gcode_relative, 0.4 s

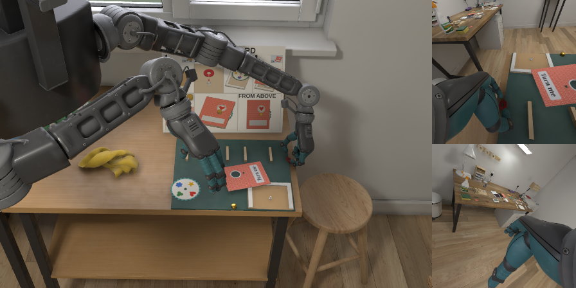R 522 92 433, 0 0 -100, 100 0 0, 96, tips 15 -12 123, 21 106 124, 4 106 125, -13 107 122. L 403 606 13, -31 -31 -90, -93 29 23, 16, tips 17 -25 106, 17 -69 108, 6 -43 74, -10 -40 66. Base. Camera 1070 -441 1249, -50 52 -70, 70 71 3

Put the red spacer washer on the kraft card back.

T2 G91 G1 X1.8 Y0.4 Z-3.6 A-0.9 B-0.4 C0.0 S16.5
